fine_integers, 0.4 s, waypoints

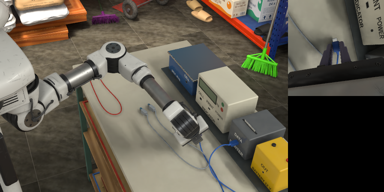R 745 -265 23, 56 27 -78, 82 -26 51, 19. Base. Camera -3 -925 999, 48 62 -63, 79 -61 0
74498,-26462,2273,21690,18012,9543,1930,0,0,0

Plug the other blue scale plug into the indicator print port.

74832,-26579,1972,23460,18711,8466,1907,-2,0,0
